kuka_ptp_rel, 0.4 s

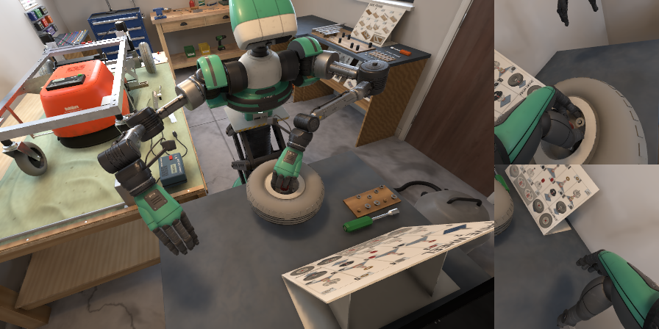R joints 76 65 -44 74 89 -78 -25, 583 -436 194, 0 0 -100, 89 46 0, 95, tips 15 -8 124, 21 102 126, 4 102 125, -12 103 122, -27 100 104. L joints 101 24 -97 102 74 -45 46, 468 -120 103, -11 -18 -98, -72 69 -5, 7, tips 15 -30 124, 15 -61 125, 6 -44 73, -10 -40 64, -22 -39 58. Torso joints 232. Base. Camera 939 -349 690, -70 20 -69, 34 94 -7

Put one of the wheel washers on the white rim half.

R: GRIP(95.4)
L: PTP_REL {A1 0.04, A2 0.03, A3 0.06, A4 0.01, A5 0.08, A6 -0.05, A7 -0.06}
L: GRIP(7.6)
L: SET_thumb({thumb_x 0.2, thumb_y 2.9, thumb_z 0.0})
L: SET_index({index_x 0.0, index_y -1.8, index_z -0.3})
